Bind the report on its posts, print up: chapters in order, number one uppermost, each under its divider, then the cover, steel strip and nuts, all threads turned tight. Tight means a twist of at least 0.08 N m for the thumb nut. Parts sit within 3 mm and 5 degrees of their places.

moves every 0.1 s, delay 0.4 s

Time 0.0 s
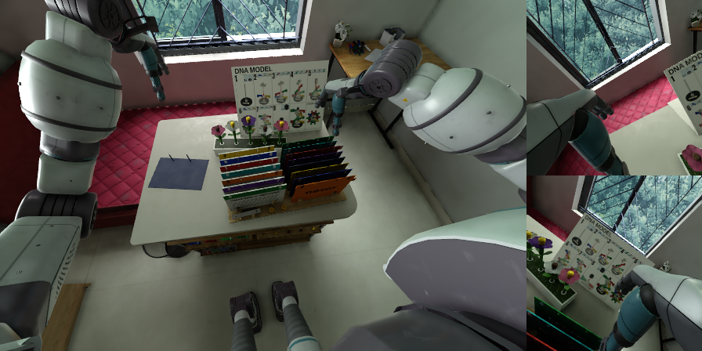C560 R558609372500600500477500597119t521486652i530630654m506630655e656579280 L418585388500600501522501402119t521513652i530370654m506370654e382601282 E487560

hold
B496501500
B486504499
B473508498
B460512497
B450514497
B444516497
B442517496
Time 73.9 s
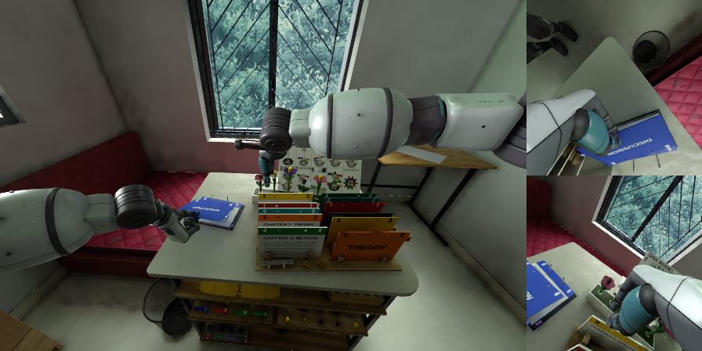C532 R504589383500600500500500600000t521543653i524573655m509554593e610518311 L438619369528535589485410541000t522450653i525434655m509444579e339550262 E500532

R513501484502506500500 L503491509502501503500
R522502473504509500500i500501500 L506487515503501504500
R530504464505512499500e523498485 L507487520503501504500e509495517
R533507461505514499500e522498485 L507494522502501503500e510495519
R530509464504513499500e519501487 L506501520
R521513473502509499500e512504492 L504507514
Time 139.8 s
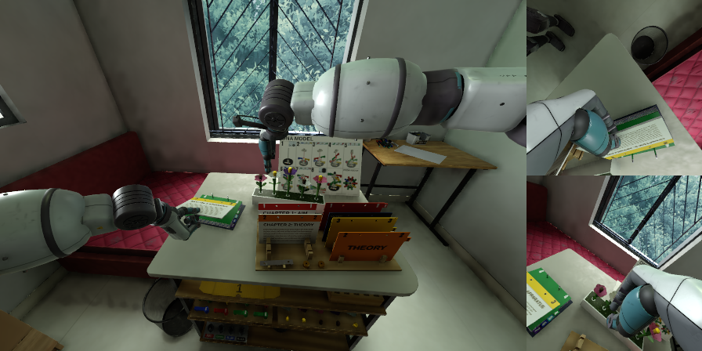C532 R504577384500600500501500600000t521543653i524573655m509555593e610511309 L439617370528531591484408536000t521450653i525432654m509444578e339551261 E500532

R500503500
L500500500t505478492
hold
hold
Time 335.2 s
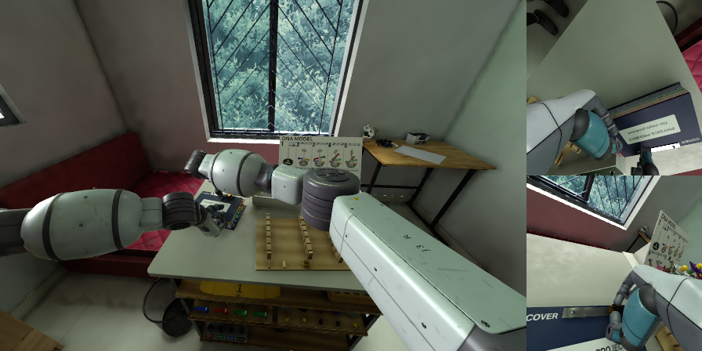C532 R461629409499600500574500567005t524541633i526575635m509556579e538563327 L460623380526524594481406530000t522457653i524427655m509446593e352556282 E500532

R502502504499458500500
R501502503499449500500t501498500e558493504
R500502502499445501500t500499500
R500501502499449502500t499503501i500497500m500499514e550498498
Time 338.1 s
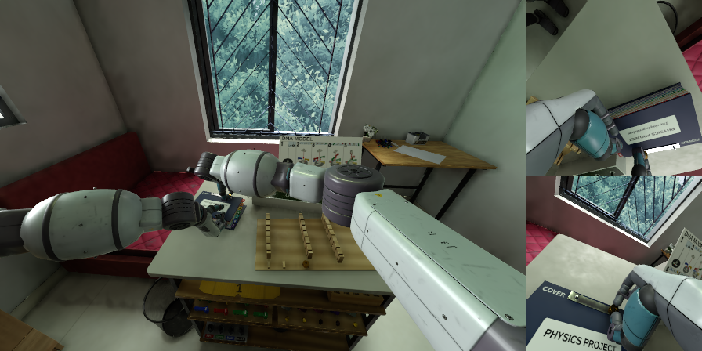C532 R461629410499600500548500588004t521541633i527574635m509556578e548562328 L459623380526524594482406530000t522457653i524428654m509446593e352556282 E500532

R501502503499465500500t500496500
R500501503499458500500t500497500e543495500
R500501503499456501500t501500500m500499505
R500501503500460501500t502503500i500496499m500499515e534499498
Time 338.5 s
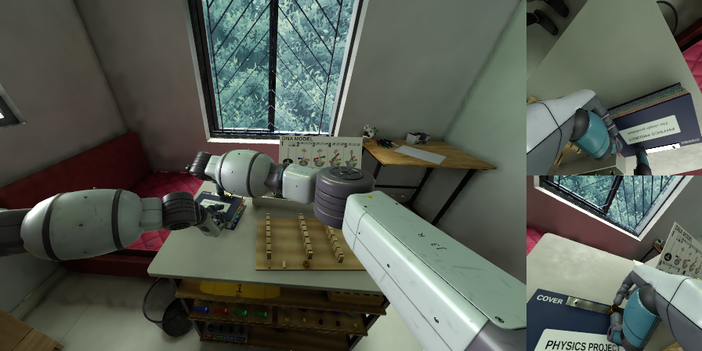C532 R461629410500600500551500586006t522540633i526577636m509556578e546562327 L460623380526524594481406530000t522457653i524427655m509446593e352556282 E500532

R500502502500470502500t502505500i501494499m500499513
R499500502499481502500
Rt500498500i500499500
Rt501504498i501494497m500500499
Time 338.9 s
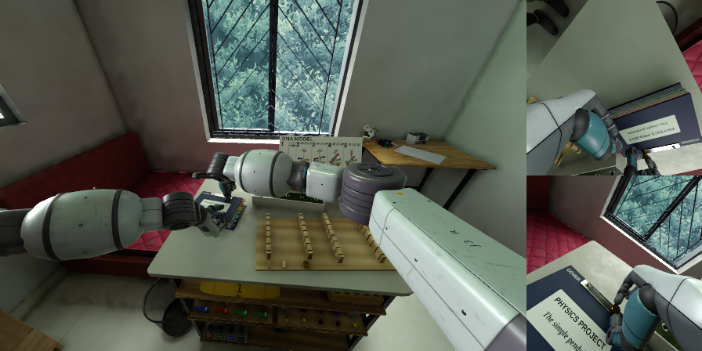C532 R461629410501600500496500600011t522536633i526580636m509555580e562560328 L459623380526524594482406530000t522457653i524427655m509446593e352556282 E500532

R500501501t502513493i503486492m500500496 Li499485502
R500501501500504500500t503521490i504480488
R500500501500510500500m500500496 Li499485501
R499500500500517500500t502520491i503480489m500500496e491496501
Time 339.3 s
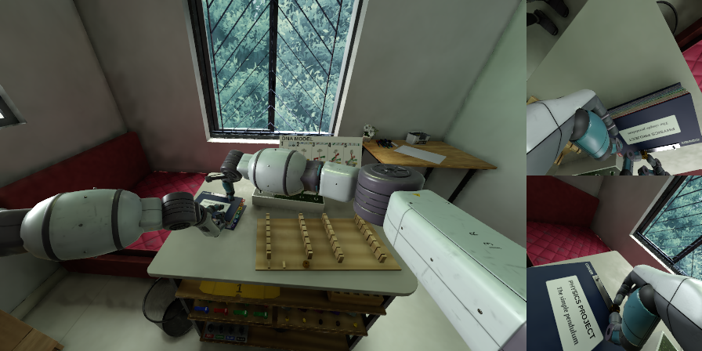C532 R461629411500600500465500594006t524539633i526576636m509554592e568560327 L459623380526525593482406530000t522457653i524427655m509446593e352556282 E500532

R498500499501526500500i501479488m500500496 Li498484502
R499500500501530500500m500500496
R500501500500527500500t505518491i504481489m500500496 Li498483503
R500501500500519499500t507517492i504483490m500500496e480499501
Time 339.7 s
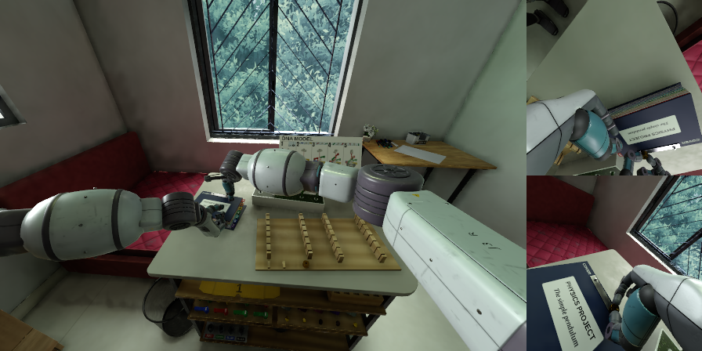C532 R461629411500600500472500596003t525541632i530575635m509554588e568561327 L459623380526525593482406530000t522457653i524428655m509446593e352556282 E500532

R500501500500510499500t507515493i503484492m500500497 Li498483503
Rt506514493i500486492m500501497
Rt505512494i498487493 Li498483503
Rt507511495i501488494m500501499
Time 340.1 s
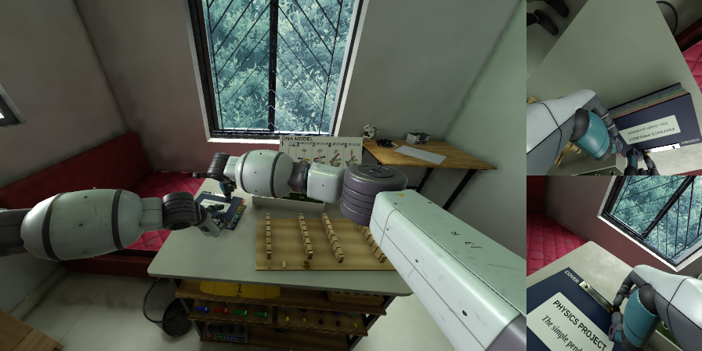C532 R461629410499600500511500599002t520541632i527574635m509554583e560561328 L460623380526525593481406530000t522457653i524428654m509446593e352556282 E500532

Rt507510495i501490494 Li498483503
R500502501500504500500t507509496
R499502500500508500500i501491495
R499501500499513500500t507510495 Li498483503
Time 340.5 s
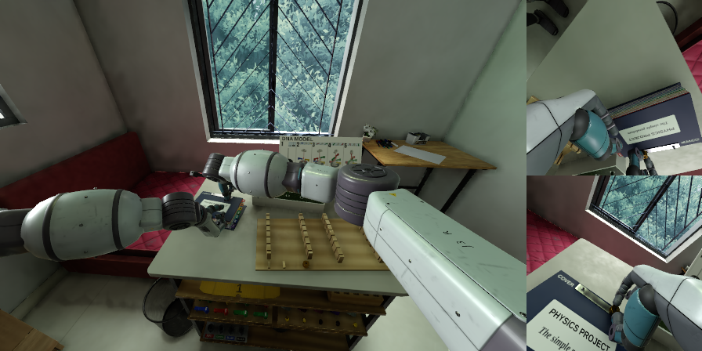C532 R461629410500600501519500598003t520541633i528574636m509555579e557561328 L459623380526525593482406530000t522457653i524427655m509446593e352556282 E500532

R499501500499517500500t507510496
R498501500500514499500t503505498i501496498
R497501500501509499500t499500500i500500501 Li498484502
R497502501500505500500t499499500i500501501e491497501
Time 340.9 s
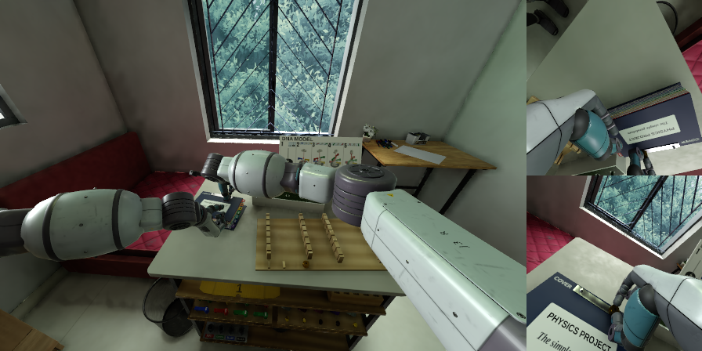C532 R461629410500600500527500596004t520541633i527573635m509556579e556561328 L459623380526525593482406530000t522457653i524427655m509446593e352556282 E500532

Ri499501500 Li498485502
R498501501t501498500i500501500
R499498501t501500500i500500499
R501493501500497499500t500496500i500503500
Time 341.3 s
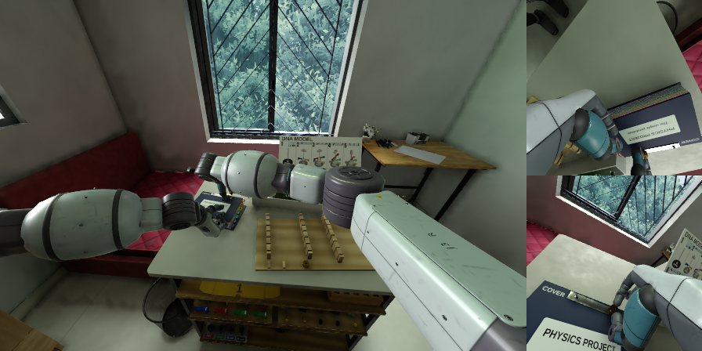C532 R461629410500600501544500590004t520540633i527574635m509556579e550562328 L459623380526525593482406530000t522457653i524426656m509446593e352556282 E500532

R502488501500492499500t501494500i499508499m500499505
R506485502500484500500t502496500i499507500m500498509 Li498485502
R509484502499477500500t503498500m500498509
R515484497499472501500m500500507e546488499
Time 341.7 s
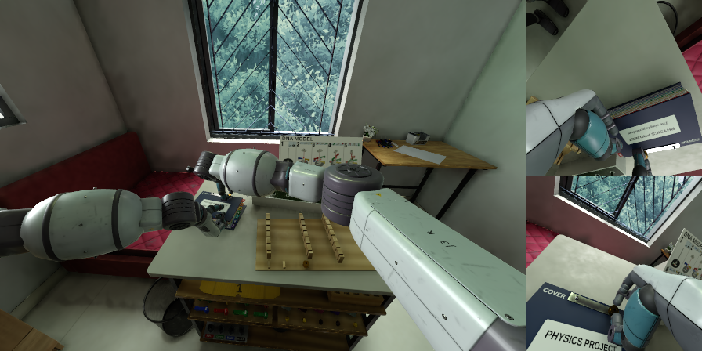C532 R461628410500600500544500590006t520539633i527575635m509556579e549561328 L460623380526525593482406530000t522457653i524426656m509446593e352556282 E500532

R519485491499469501500m500501505e555488496
R526488482500468501500t501500500m500501504e564491491 Li499486501
R531492472499467501500
R536493467499467501500 Li498485502
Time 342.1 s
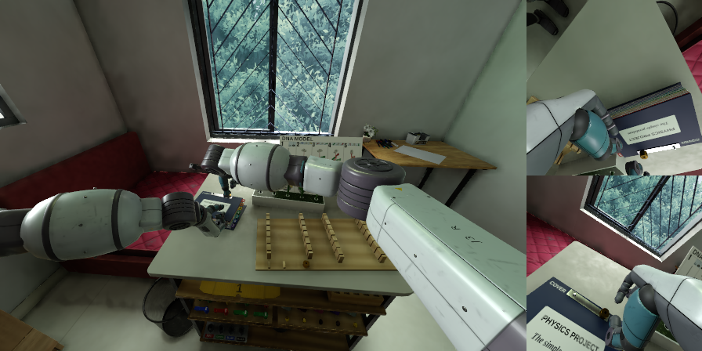C532 R464621410501600500518500598013t523534633i526583635m509553588e558557328 L459623380526525593482406530000t522457653i524427656m509446593e352556282 E500532

R538495464498468501500
R538499461498469501500e561498475 Li498483503
R538502460498470500500e555497474
R539506459498472500500e551499472
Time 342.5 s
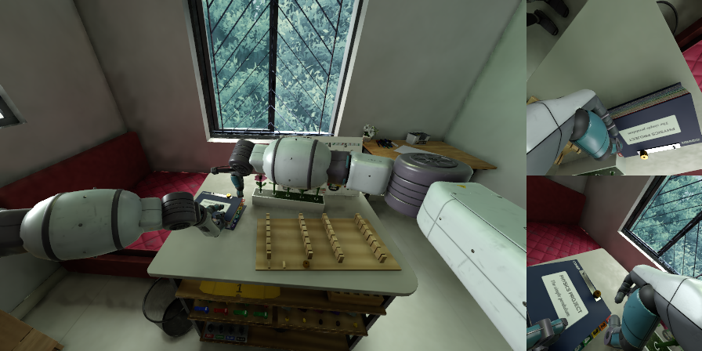C532 R475615400501600501470499595014t524534633i526583635m509554593e584553325 L459623380526525593482406530000t522457653i524429654m509446593e352556282 E500532

R540509458498472501500e548502470
R540510457498472501500 Li498483503
R540511457498473500500
R539511457498473500500
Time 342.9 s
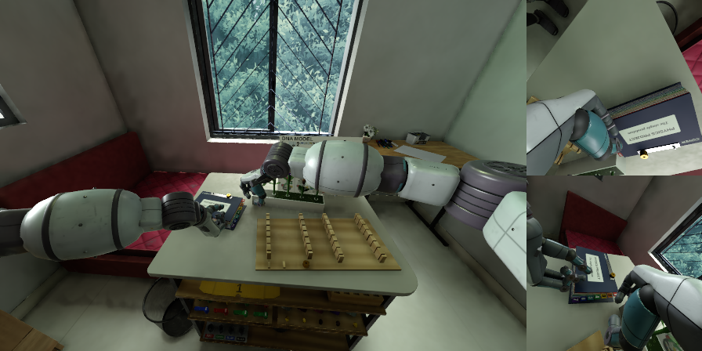C532 R492614382501600502431499572014t524534633i526583635m509554593e610552314 L459623380526524593482406530000t522457653i524428654m509446593e352556282 E500532

R539510457497472500500
R539510457497472500500e529506470
R539510457498473500500e526504471
R536513461498476499500e522505474
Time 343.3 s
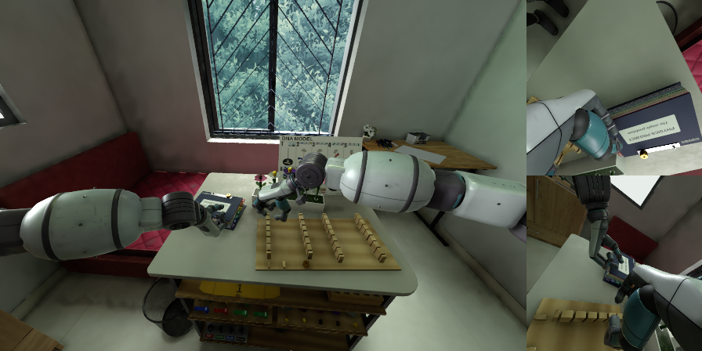C532 R509618363500600502408499538014t524534633i526583635m509554593e630554300 L459623380526524593482406530000t522457653i524427655m509446593e352556282 E500532

R532516466498480499500e516508478
R523517476498486499500e511506484
R514517486498493500500e507503490
R507513494e503504495 Li498485502
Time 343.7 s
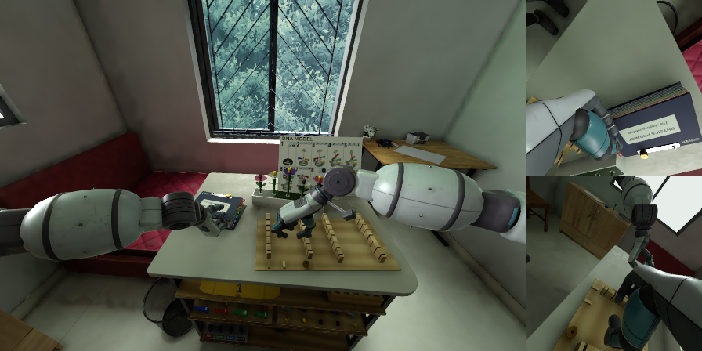C532 R526622344499600502400499499014t524534633i526583635m509554593e644557286 L459623380526524593482406530000t522457653i524427655m509446593e352556282 E500532

hold
R500501501499500499500
hold
hold
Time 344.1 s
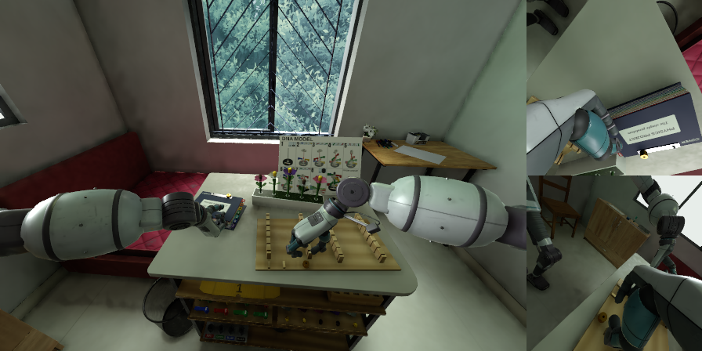C532 R535629335499600501402499482014t524534633i526583635m509554593e650559278 L459623380526524594482406530000t522457653i524427655m509446593e352556282 E500532

R499507501
R498513501
R498519501
R498521501
